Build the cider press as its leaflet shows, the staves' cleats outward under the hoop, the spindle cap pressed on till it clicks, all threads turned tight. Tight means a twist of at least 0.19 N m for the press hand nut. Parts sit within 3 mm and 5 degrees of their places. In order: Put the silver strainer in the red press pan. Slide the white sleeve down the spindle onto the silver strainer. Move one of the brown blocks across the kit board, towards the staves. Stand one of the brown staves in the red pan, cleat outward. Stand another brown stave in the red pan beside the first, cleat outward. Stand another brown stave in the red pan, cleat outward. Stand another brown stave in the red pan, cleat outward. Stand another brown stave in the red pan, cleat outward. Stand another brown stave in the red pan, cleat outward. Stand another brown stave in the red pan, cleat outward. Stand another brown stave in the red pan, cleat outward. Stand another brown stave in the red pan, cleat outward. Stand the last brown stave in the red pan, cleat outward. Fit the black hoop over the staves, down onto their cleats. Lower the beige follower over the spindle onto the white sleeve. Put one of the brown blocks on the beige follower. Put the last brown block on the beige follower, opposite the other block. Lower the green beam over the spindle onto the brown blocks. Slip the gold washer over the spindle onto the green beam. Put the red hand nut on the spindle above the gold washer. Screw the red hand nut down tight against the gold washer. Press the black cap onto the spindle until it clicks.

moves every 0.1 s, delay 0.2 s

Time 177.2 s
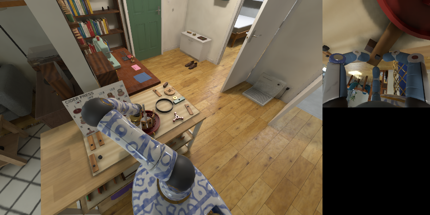C549 R456692345486592465595502467034t500475632i522512633m478512633e450574314

R498497496511475504500
R498497496512472504500e500487481
R498497496513470504500e500486479
R498496495513469503500
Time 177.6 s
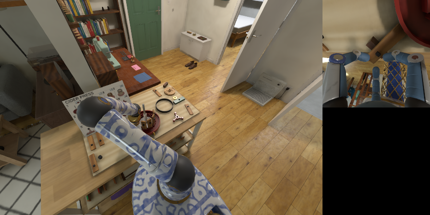C549 R456690344490596473600510498034t500475632i522513633m478512633e451568307

R498496495512469501500
R498496496511469500500
R498497496511470499500
R499497496511470498500
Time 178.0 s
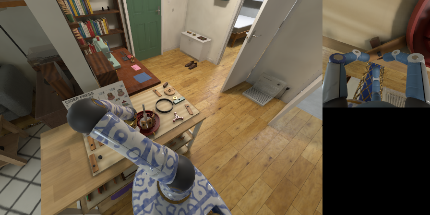C549 R455689343495599488589510544034t500475632i522513633m478512633e452562300

R498497495510469497500e503491481
R498497495510469496500e502493481
R498497495509469495500
R499497495509469494500
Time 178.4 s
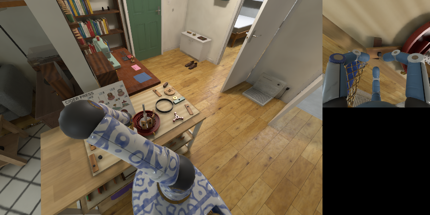C549 R455688342501600502561498579034t500475632i522513633m478512633e454558292

R499497495509470492500
R498497495508470491500
R498498496508470490500
R498499496507470489500
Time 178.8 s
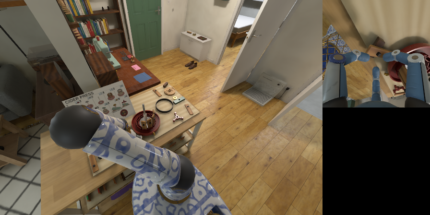C549 R455686340506598517519482597034t500475632i522513633m478512633e455556285

R499499495507471488500
R498500495507471488500
R499501495506471486500
R499502495506472485500
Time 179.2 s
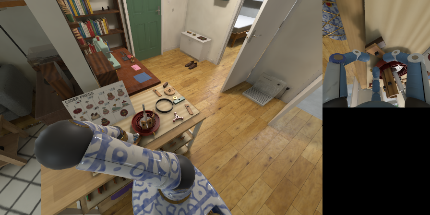C549 R454686339512595530473474593034t500475632i522513633m478512633e453558275

R499502496505472484500
R499503496505472483500
R499504496505473482500
R498504495505474481500
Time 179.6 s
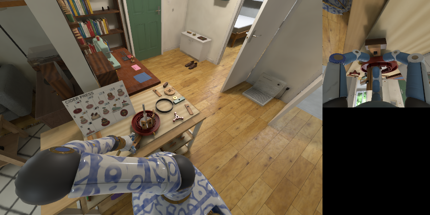C549 R454686337516589543432478570034t500475632i522513633m478512633e449566261

R499504495504475480500
R499504496504475480500
R499505496503475478500
R499505496503477477500
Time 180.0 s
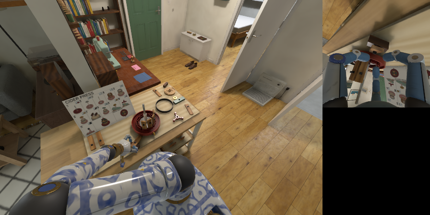C549 R453688336521580556407498538034t500475632i522513633m478512633e447577247

R499504496503477477500e503531471
R499504496502478476500e504529474
R499504496502479475500e505528477
R499505496502480475500e505526481
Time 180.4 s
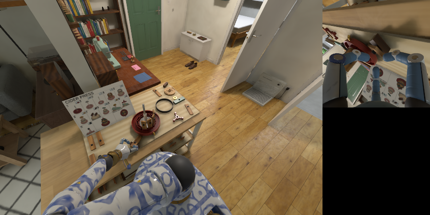C549 R453689335525570567405530505034t500475632i522513633m478512633e448589235

R499504496501481474500e505524483
R499504496501482473500
R499505496501482472500
R499505496501484472500
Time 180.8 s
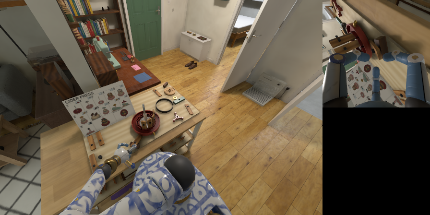C549 R452690333528560575421559483034t500475632i522513633m478512633e450597229

R499504497500485472500
R499504497500486473500
R500504498500489477500
R500503498500493483500
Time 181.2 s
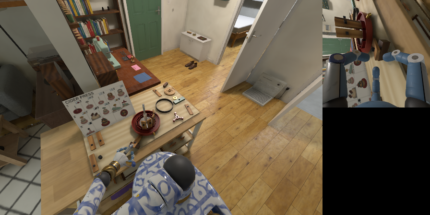C549 R452692332532547582458585468034t500475632i522513633m478512633e451605226

R500502499500496490500
hold
hold
R500499500500500500500
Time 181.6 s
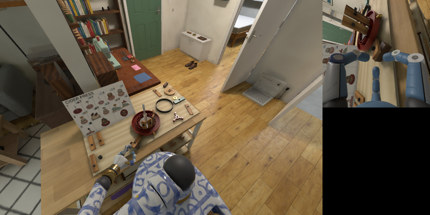C549 R452693331533538586486592464034t500475632i522513633m478512633e451610225

hold
Rt500506501i497498501m504499501
R500500500
Rt500507500i497498501m504498501
Rt500505500i497498501m503498501
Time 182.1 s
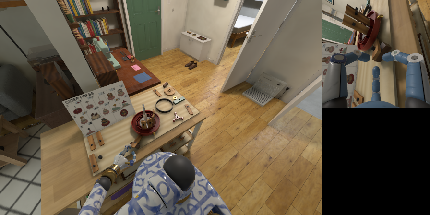C549 R452693331533538586486592464028t500479633i520511634m481511634e451610225

Ri497498501m503498501
Ri496498501m503498501
Rt500501501m503498501
Rt500500501i496498501m503498501
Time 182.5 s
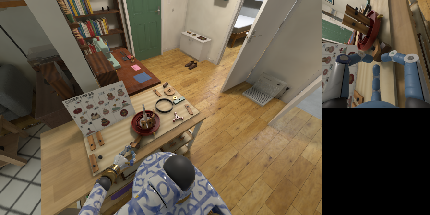C549 R452693331533538586486592464020t500484633i517509635m484509635e451610225

Rt500500501m502499501
Rt500500501i499499502m500500502
Ri501500502
Ri501501502m499501502
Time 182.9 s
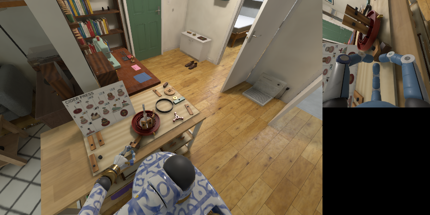C549 R452693331533538586486592464016t500484635i514508637m486508637e451610225

Rt500499501i502501502m499501502
R501501501t500499502i503502504m497501504
R503504503501499500500m497501504
R504505507501498500500i503502503m497502503
R505505511i503502503m497502503
R504504510t500500501i503502503m496502503
R502502505t500497503i503502503m496502503
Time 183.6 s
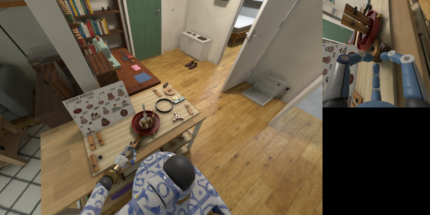C549 R453694333531537587487593465023t500483637i518510642m482510642e451613225

Rt500493507i503502503m497502503
R501500500t500492507
Rt500493506
hold
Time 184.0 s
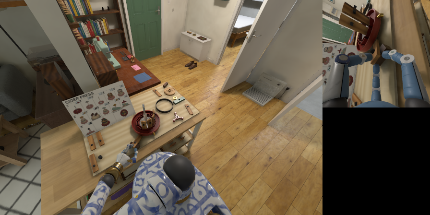C549 R453695335531537587487593465033t500479642i522513646m477513646e451614226

Rt500506501i494497501m507496500
Rt500508502m506497501
Rt500509501i494497501m506496501
Rt500509499i493495499m507496499
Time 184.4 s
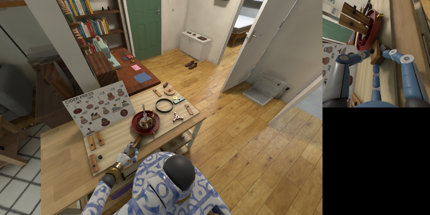C549 R454695335531537587487593465031t500477647i520512647m480512647e451614226

Rt500507499i494496499
hold
Rt500506499i495497499m506496498
Rt500508497i494495498m507494497
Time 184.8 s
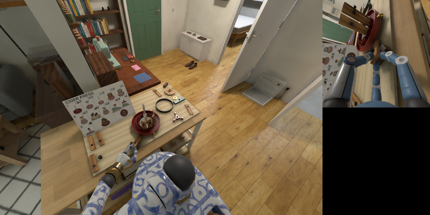C549 R454695335531538587487593465015t500486648i514509647m486509647e451614226

Rt500510496i493493497m508492497
Rt500511494i494492496m507491496
Rt500513493i495491495m505490496
Rt500514492i497491496m503490496
hold
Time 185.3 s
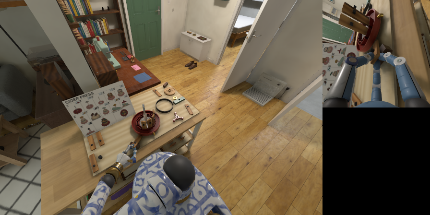C549 R454695335531538587487593465010t500487648i511508647m490508647e451614226

R499498499
R498492495
R496483490
R496472490
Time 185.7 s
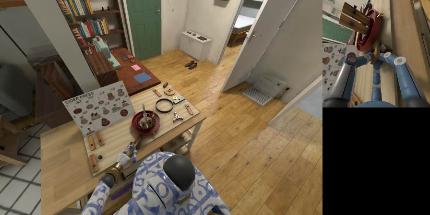C549 R453694334531538587487593465010t500487647i511507646m490507647e451613225

R496464494500500501500
R497465505498500502500e505468501
R496469518495501504500e498468511
R495474534491501507500e488464529
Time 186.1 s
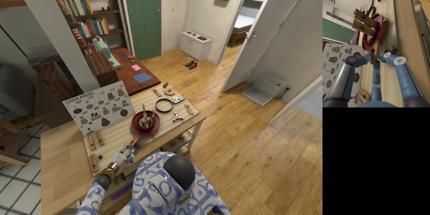C549 R451681333530540587486592463010t500487647i511507646m490507647e454599224

R493475547488501509500
R493475555487501510500
R493474559486501511500
R493474560485501511500
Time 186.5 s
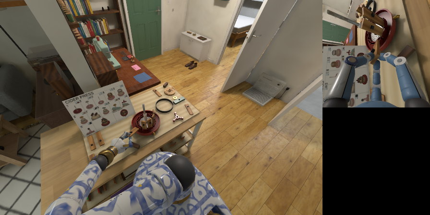C549 R449672347527554579476584451010t500487647i511507646m490507647e449586235

R493473561484502511500
R493473561485502511500
R495473561485502511500
R499473562483502511500
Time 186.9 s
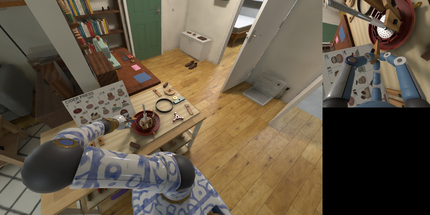C549 R446662371520574564463566435010t500487647i511507646m490507647e450562270

R506474560482503512500e552483578
R518479554481503513500e550493567
R530486544480503513500
R544493534480503512500
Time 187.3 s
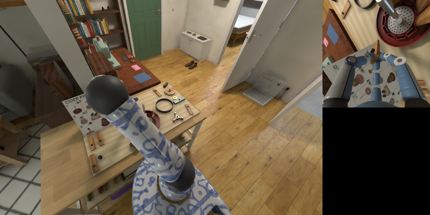C549 R448652398508591540450538423010t500487647i511507646m490507647e474549313

R554499525480503512500
R559505516481503511500
R562508511482503510500
R559509508483503509500
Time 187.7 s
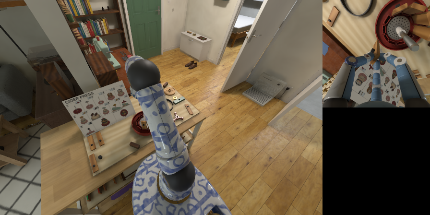C549 R469651408494599513442508419010t500487647i511507646m490507647e493551331

R551510506485503508500
R537515504488502509500
R525520501490502510500
R515523500491502511500e518522519
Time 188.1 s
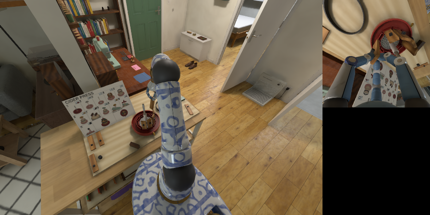C549 R490655411482598493439483422010t500487647i511507646m490507647e508558342

R507522499493501510500
R502514499497501506500
hold
hold
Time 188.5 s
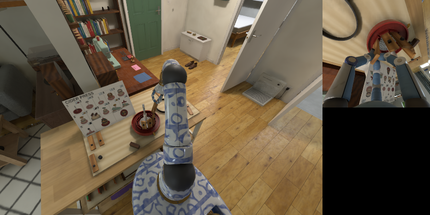C549 R493664410469594484441468426010t500487647i511507646m490507647e514566348

R501500500500500500500
hold
hold
hold
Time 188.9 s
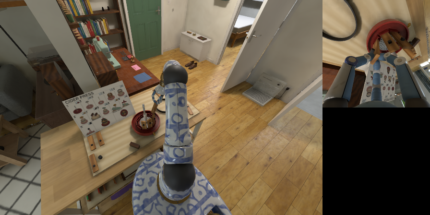C549 R494664410469594484441468426010t500487647i511507646m490507647e514566349

hold
R500499500
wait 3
R498504498497499504500
R497508496495498506500
R497509496496499505500
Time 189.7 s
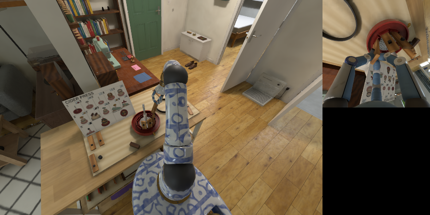C549 R494664410469594484441468426010t500487647i511507646m490507647e514566349

R497507497
R499506498
R501505500
R502504501
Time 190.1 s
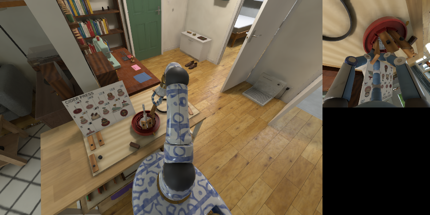C549 R492667409463591479444461427010t500487647i511507646m490507647e516570351

R502502502
R504501501
R504501499500500499500
R497499495504499494500
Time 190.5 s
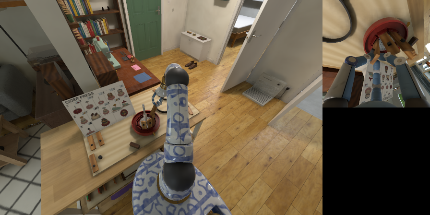C549 R493669409463591479444461427010t500487647i511507646m490507647e517571352

R488496491508499489500
R482495488510498486500
R481496488510498484500
R482499489509499484500
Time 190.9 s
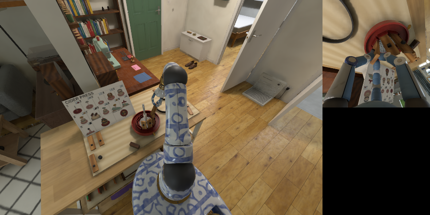C549 R491668407473595486442472424010t500487647i511507646m490507647e510563346

R482501490509499485500
R485502492507499488500
R489502495505500492500
R494501497502500496500
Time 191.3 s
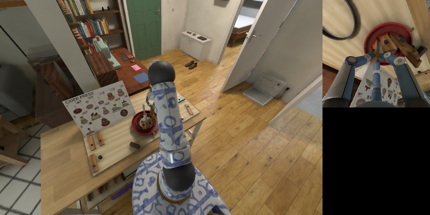C549 R484668403494600498440495420010t500487647i511507646m490507647e497557339

hold
hold
hold
R500501500
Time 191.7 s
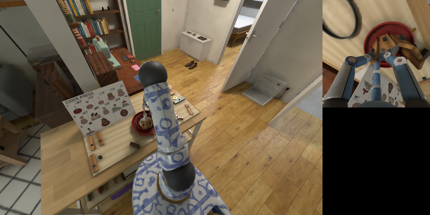C549 R482669402499600501440501420010t500487647i511507646m490507647e494557337

R499503499
R498505498
R498506498
R499506499
R500505500
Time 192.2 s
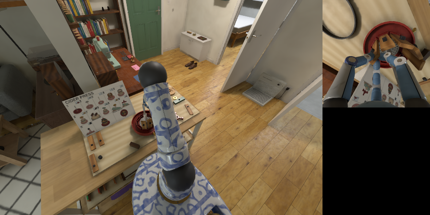C549 R482670401499600501440501420010t500487647i511507646m490507647e494557338

R500505500
R500505500499500501500
R500500500500500500500
Rt500503499i503499500m497499500
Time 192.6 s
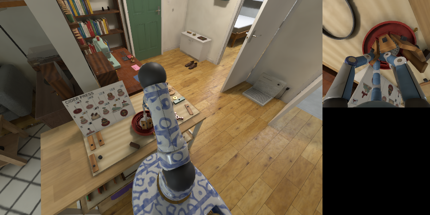C549 R481673401499600501440501420010t500487647i510508646m490507647e494559339

Rt500504499i504498501m496499500
Rt500506499i505497501m495498500
Rt500508498i504495501m496497500
Rt500510497i503493500m498495500
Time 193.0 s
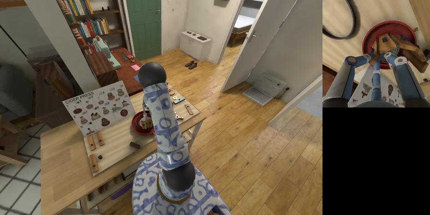C549 R481672401500600501440501420013t500486647i512509647m488508647e494558339

Rt500507496i504494500m498495500
Rt500494498i506495500m492499500
Ri507496500m492499499
Rt500493498i506499499m493501499
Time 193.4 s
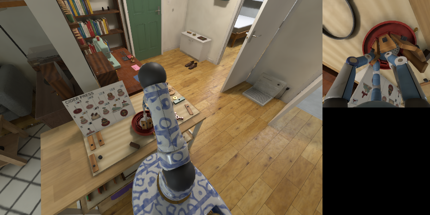C549 R481672401500600501440501420017t500485647i515508648m485508647e494558339

Rt500493498i502503499m498503500
Rt500491499i498505500m503503501
Rt500492501i497503500
Rt500497502
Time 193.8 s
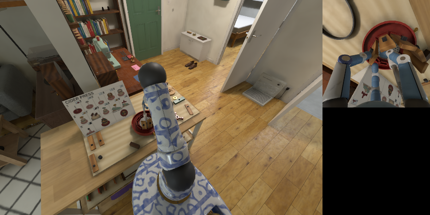C549 R481673401500600501440501420029t500477645i519508647m479509646e494558339

Rt500500501m501500499
Rt500502500
hold
Rt500501500
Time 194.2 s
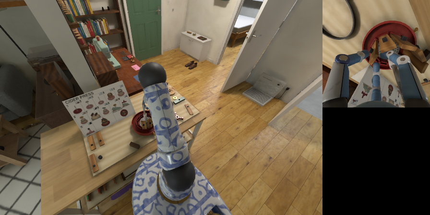C549 R481673401500600501440501420029t500472646i517510647m482510646e494558339

hold
Rt500497501i503502500m497502501
R500493500t500488494i516509492m485508493
R500482500t500493490i511506486m491505487
R498478504t500499487m494503487
R494481511499501500500t500507492i498499493m503499493
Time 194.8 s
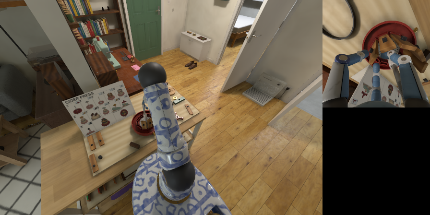C549 R481671401499600501440501420043t500467644i524514643m475514643e494557337

R487488524499502500500t500506496i493496498m507496498
R479496536500503500500i495497499m505497499
R472502537500504500500t500503499i495497500m505497500
R467505530500504501500t500506500i496498500m504498500
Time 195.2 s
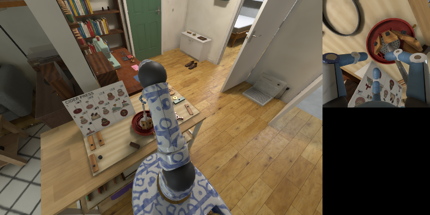C549 R477664409500600501438500421037t500472634i523513633m478513633e492562341

R461509514500504501500t500503500i499500500m501500500
R455513496501504500500t500505498i495497497m505497497
R450516482501504500500t500502500i499499500m501499500
R447518474500504501500t500502499i496498498m504498498
